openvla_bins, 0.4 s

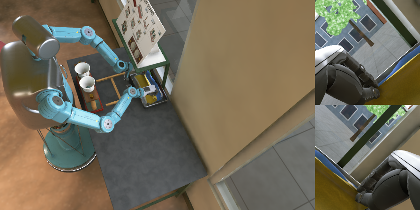R -21 -80 1698, 34 30 89, 86 -49 -17, 0, tips 16 34 123, 21 46 124, 5 44 124. L -92 -234 1778, 34 30 89, -86 49 16, 0, tips 15 -33 124, 21 -46 124, 7 -45 124. Base. Camera 1500, 10 -50 -86

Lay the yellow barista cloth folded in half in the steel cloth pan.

138 129 140 128 128 128 0 128 128 128 128 128 128 128 128 128 139 130 140 128 128 128 0 128 128 128 128 128 128 128 128 128 128 128 128
